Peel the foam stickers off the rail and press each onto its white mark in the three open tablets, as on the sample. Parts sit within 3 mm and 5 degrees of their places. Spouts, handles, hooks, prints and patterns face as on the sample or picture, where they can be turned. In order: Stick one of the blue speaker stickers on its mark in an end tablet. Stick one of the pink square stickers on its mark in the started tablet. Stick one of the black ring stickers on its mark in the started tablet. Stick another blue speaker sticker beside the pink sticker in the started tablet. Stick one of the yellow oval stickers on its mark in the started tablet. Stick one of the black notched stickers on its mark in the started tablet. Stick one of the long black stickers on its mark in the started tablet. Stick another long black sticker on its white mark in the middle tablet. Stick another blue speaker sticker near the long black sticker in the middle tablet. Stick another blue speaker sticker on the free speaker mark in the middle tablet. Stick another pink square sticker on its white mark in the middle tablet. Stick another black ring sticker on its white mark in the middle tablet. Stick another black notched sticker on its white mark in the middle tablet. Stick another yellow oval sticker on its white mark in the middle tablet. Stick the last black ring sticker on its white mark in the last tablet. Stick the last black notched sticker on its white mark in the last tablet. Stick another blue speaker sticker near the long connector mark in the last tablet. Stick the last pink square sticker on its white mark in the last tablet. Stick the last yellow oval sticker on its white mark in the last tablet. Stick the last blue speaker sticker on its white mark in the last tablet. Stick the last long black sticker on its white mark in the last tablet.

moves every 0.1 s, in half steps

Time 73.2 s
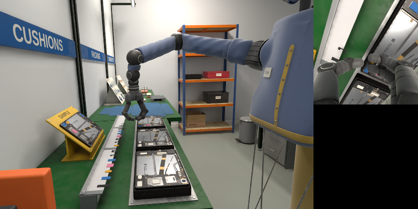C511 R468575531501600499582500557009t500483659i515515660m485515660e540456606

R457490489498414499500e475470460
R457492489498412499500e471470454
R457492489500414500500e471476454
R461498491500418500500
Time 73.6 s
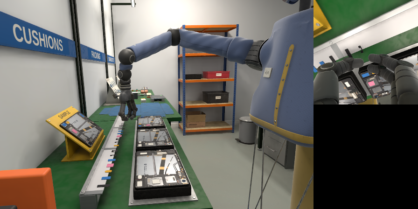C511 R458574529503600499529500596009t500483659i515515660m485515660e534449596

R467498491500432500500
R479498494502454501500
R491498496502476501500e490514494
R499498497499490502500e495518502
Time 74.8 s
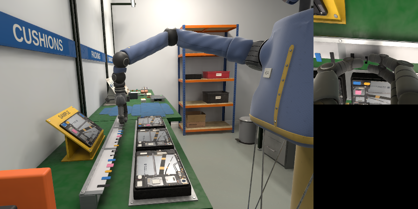C511 R452578528503600500491500600009t500483659i515515660m485515660e529450590

R501506498
R503504499
hold
R503500499
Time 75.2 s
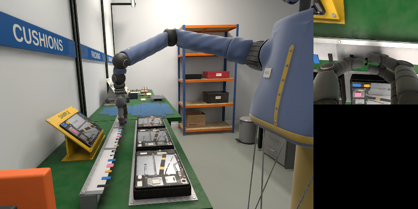C511 R452579528503600501491500600009t500483658i515515660m485515660e529451590

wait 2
Rt500506500i500495500m500495500
hold
Rt500505500m500495500
Rt500504500i500501500m500499499
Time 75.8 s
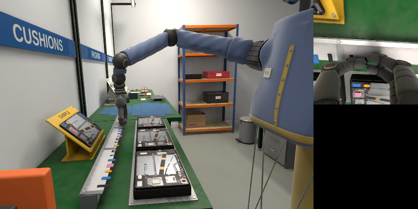C511 R452579528503600501491499600001t500489658i515512660m485512661e529451590

Rt500499500i500499500m500499499
Rt500500499m500498498
R503494499
R503486497m500497499
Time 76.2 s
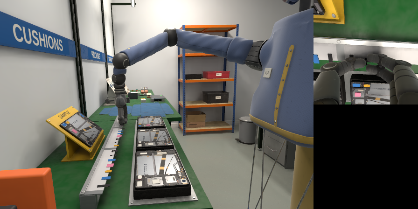C511 R452579528503600501491500600001t500488658i515511660m485511660e529451590

R510480497500506500500m500498500
R522476500500516500500
R542476504500532500500
R569480506499556502500t500502499
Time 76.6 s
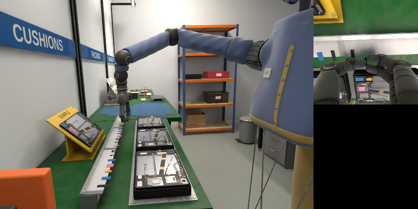C511 R456575528503600500505500600001t500488658i515511660m485511660e532450594

R590484508499572502500
R597488510500578500500
R600492509500580500500
R598494507500580500500i500499499m500498499
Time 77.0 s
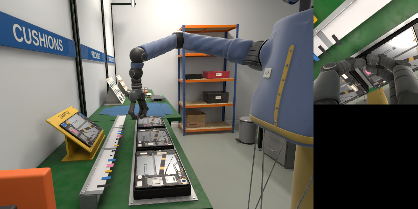C511 R477573531500600499559501581000t500488658i515511660m485511661e544454609

R598494507501578498500
R596494508501578498500
R596496508501578498500e546514542
R584498505501568498500
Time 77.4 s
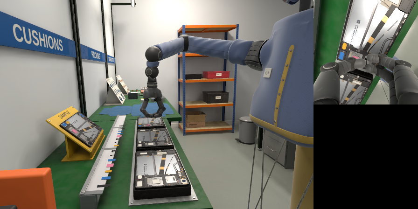C511 R498572533499600500595501532000t500488658i515511660m485511661e555458620

R559496504501546498500
R533498503501526498500
R513498499501512498500
hold
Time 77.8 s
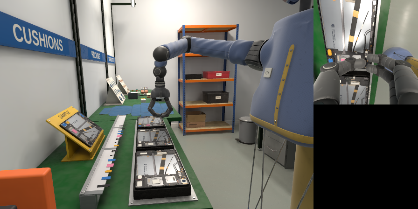C511 R507572534499600500600501508000t500488658i515511660m485511661e559460623

R501496498501500498500
hold
R503502499
R504514501
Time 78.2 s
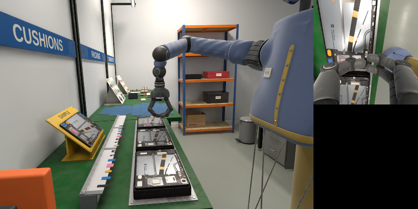C511 R507572534500600500600500508000t500488658i515511660m485511661e559460623

R502526505500498500500
R502530507
R504526506
R503518503
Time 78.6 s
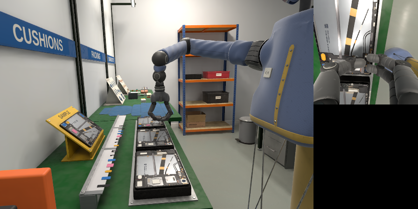C511 R507579536500600500600500509000t500488658i515511660m485511661e559463624

R502514501e501506503
R503510499
R503504499
hold
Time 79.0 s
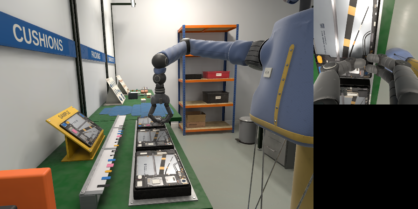C511 R507581536500600500600500509000t500488658i515511660m485511660e558464624

hold
Rt500501499m500499499
Rt500501500i500500501m500499500
Rt500499500i500501500m500501500
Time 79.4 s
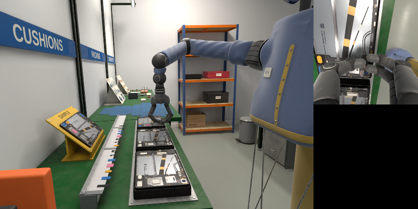C511 R507581536500600500600500509001t500488658i515511660m485511660e558464624

Rt500497500i500503500m500503500
Rt500496500m500504500
hold
hold
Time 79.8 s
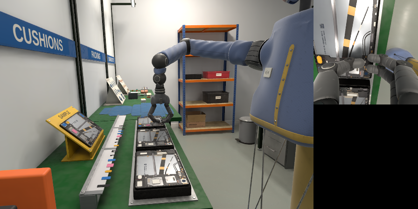C511 R507581536500600500600500509007t500485658i515514660m485514659e558464624

Rm500502501
Rt500499501
R501496498
R501494498t500499501
R503490497
R503488497
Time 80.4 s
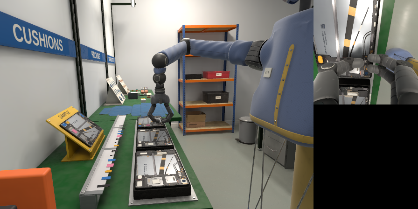C511 R507581536500600500600500509008t500484659i515514660m485515660e558464624

hold
Ri500501500
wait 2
Rt500505500i500495500m500495500
Ri500495500
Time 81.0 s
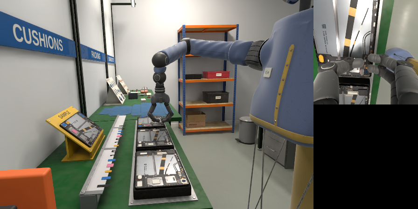C511 R507580536500600500600500509007t500485659i515514660m485514660e559463624

Rt500505500m500495500
Rt500504500i500495500m500495500
Rt500500499i500499500m500499499
Rt500501499i500498500m500498499
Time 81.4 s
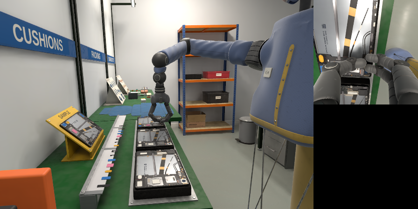C511 R507580536500600500600500509000t500490658i515509660m485509660e559463624

Rt500501499i500499499
R501500498
R501502498m500499500
R503506499
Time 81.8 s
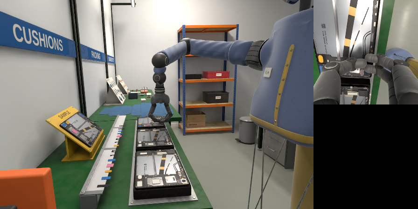C511 R507581536500600500600500509000t500491658i515508659m485507659e558464624

R503510499
R503514499
R503518499
R503518499i500500501
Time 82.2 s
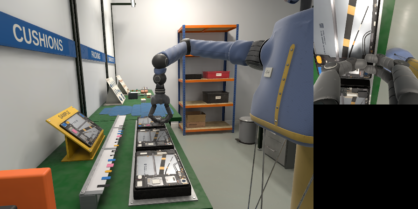C511 R507582536500600500600500509000t500491656i515507658m485507658e558464624

hold
hold
R500498500
R498482499500498500500t500497502i500504502m500504502
R490472494500488500500t500493502i500507502m500508502
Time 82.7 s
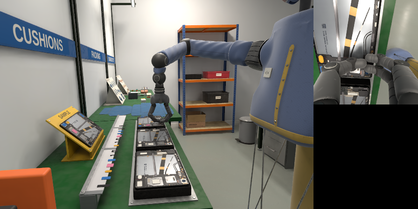C511 R506580536500600500599500511000t500489658i515509659m485509659e559464624

R475468488500476500500t500492501i500508501m500509501e487478484
R446474479500454500500e469474470
R421480471500434500500t500497500e453470456
R409486468498422499500e444466441
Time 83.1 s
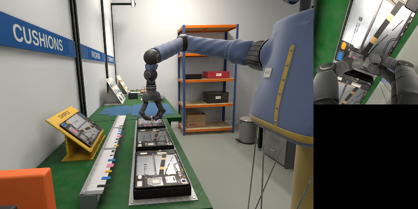C511 R492575531501600500587499549011t500482658i515516660m485516660e551458617

R404488466498416499500i500501500e443470439
R404490466500416500500e442476436
R404494466499416502500e441484431
R404496466497416501500e443486428
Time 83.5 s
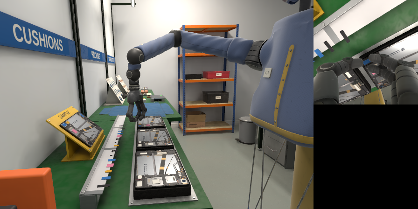C511 R470574524503600499539499592012t500482658i515516660m485517660e538451601

R409496468500420500500
R419496470499430502500
R444498478499450502500
R470500490501472503500
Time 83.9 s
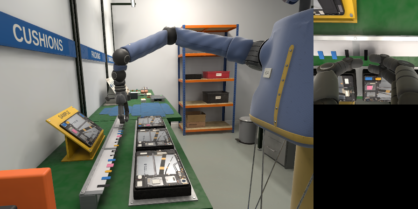C511 R454575519504600501494500600012t500482658i515516660m485517660e527449587

R489498496501488503500
hold
hold
R501506498
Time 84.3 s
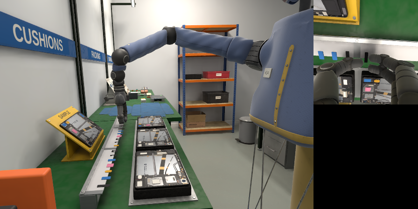C511 R453575518503600501491499600012t500482658i515516660m485517660e526448585

R499514497
R501516498
R500514500497500501500
R502510501
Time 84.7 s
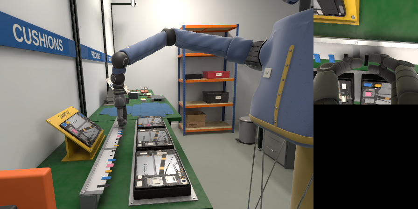C511 R452579518503600500491500600012t500482658i515516660m485517660e526451585

R503506499
hold
hold
hold
Rt500505500i500496501m500495500
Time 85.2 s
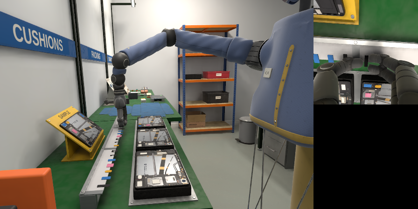C511 R452579518503600500491500600012t500482658i515516659m485516660e526451586

hold
Ri500496501m500495500
Rt500503501i500499501m500499500
Rt500503500i500501500
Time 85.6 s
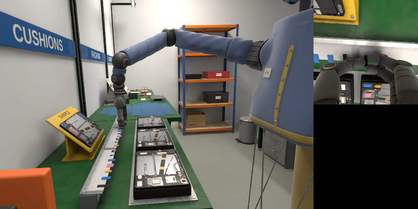C511 R452579518503600500491501600003t500487659i515513660m485513661e526451586

Rt500499500i500499500m500498499
Rt500499499
Rm500497498
R503494497
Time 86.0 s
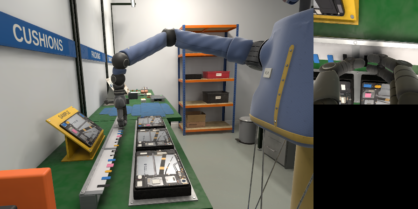C511 R452579518503600500491501600003t500486658i515513659m485512660e526451586

R503486497t500501499m500498499
R507480505
R513478516
R527480534e525486529
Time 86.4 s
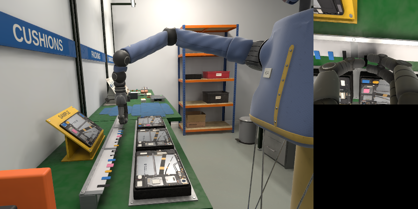C511 R454576521503600500491501600003t500486658i515512660m485512660e528450588

R546482557e541490553
R560484577
R572488591502500501500
R576488597501500503500
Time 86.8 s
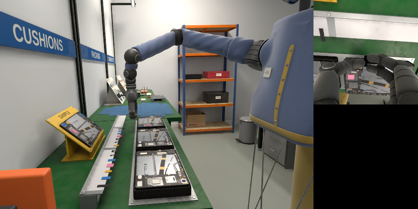C511 R468573539501600500491500600003t500486658i515512660m485512660e541448604

R577490599
R577494599e593518586
R575494599500500500500e594522578
R573494593e592526571
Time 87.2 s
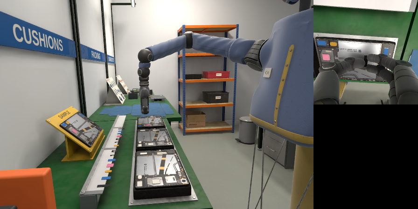C511 R485572562500600499491501600003t500487658i515512660m485512660e563452624

R566496582
R550498563
R531498540
R515496521503500499500
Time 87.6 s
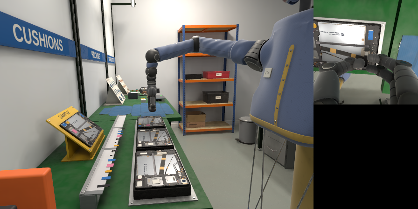C511 R494572574500600499491501600003t500487658i515512660m485512660e579459635

R506496507
hold
hold
R503510497
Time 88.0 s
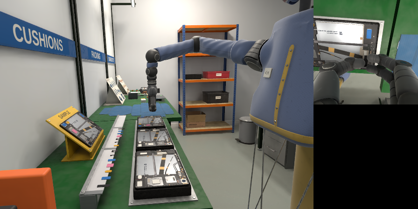C511 R494572575500600500491500600003t500487658i515512660m485512660e580459635

R501524496
R499528497502502501500
R499526497
R501520496
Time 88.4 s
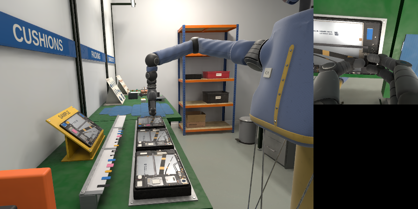C511 R494579575500600501491499600003t500487658i515512660m485512660e577461635

R501514496
R501508498
R503506499
hold
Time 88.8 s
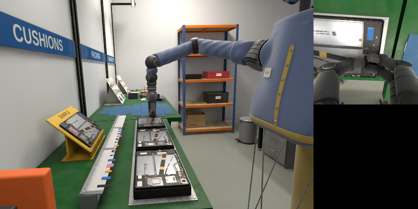C511 R494581575500600501491499600003t500486658i515512660m485512660e577462635

hold
Rt500501500i500499499m500499500
Ri500499500
Rt500499500i500501500m500501500
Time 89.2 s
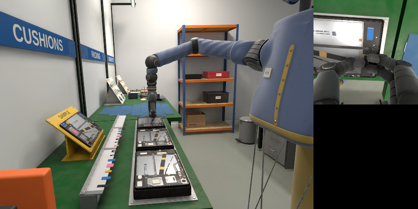C511 R494581575500600501491499600003t500486658i515512660m485512660e577462635

Rt500498500i500503500m500503500
Rt500496500i500504500m500504500
Rt500497500
hold
Ri500502501m500502501
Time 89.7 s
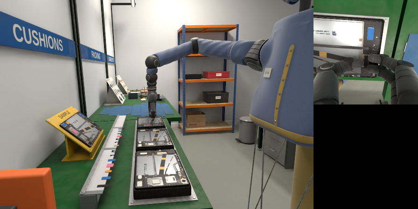C511 R494582575500600501491499600010t500483658i515516659m485515659e577462635

hold
Rm500502501
R501496498i500502501
R501492498
R503488499
Ri500499500
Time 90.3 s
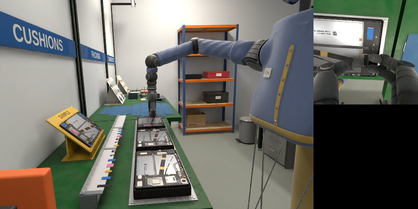C511 R494580575500600501491499600012t500483658i515517660m485517660e577462635

R501494496i500499500
hold
R501496498t500499501
Rt500504501i500496500m500496500
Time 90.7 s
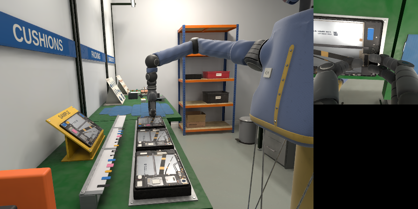C511 R494580574500600501491499600012t500482658i515516660m485517660e577462635

Ri500495500m500495500
Rt500505500i500495500m500495500
Rt500504500i500495500m500495500
Rt500504500i500495500m500495500
